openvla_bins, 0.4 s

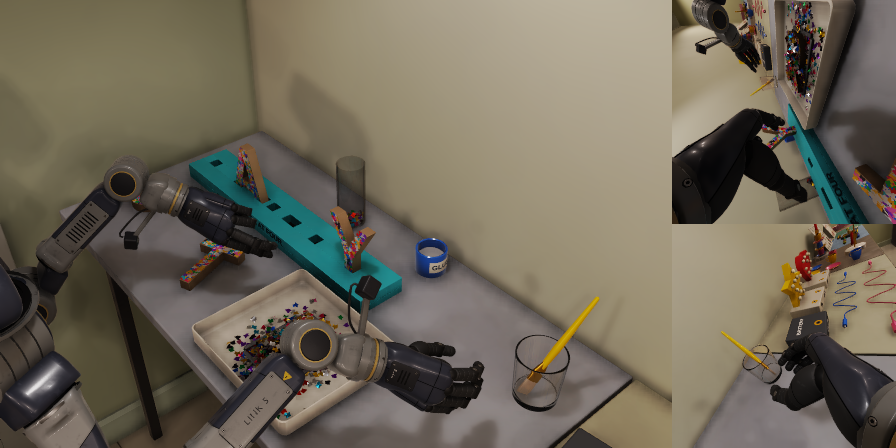R 180 197 1084, 65 0 76, 68 45 -58, 32, tips 15 23 124, 21 71 125, 4 70 125, -12 71 122, -28 73 109. L -155 18 1358, 65 15 74, -62 -45 64, 96, tips 15 13 123, 24 -106 124, 6 -106 125, -10 -41 66, -21 -39 59. Base. Camera 926, -2 -80 -59

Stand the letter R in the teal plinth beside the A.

128 128 129 128 128 128 87 128 128 128 128 128 128 128 128 128 128 128 128 128 128 128 151 175 72 98 107 157 255 128 128 128 128 128 128 128 128 128 128 128 128 128 128 128 128 128 128
